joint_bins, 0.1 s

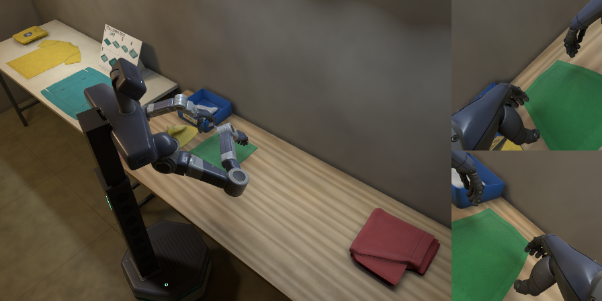R joints 39 70 -91 101 48 -62 45, 505 -58 907, -3 7 -100, 92 40 0, 62, tips 15 8 125, 21 85 125, 4 86 125, -13 86 121, -28 88 110. L joints 56 45 -82 119 26 -87 46, 453 149 914, -1 -8 -100, -100 1 1, 62, tips 15 -8 125, 21 -85 126, 4 -85 126, -13 -86 122, -27 -88 109. Torso joints 575. Base. Camera -253 -1320 2305, 35 63 -69, 84 -53 -6

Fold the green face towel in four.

126 126 127 125 126 130 128 164 128 128 128 128 128 128 128 128 128 128 128 128 128 128 128 127 125 126 125 123 130 131 164 128 128 128 128 128 128 128 128 128 128 128 128 128 128 128 128 128 128 128
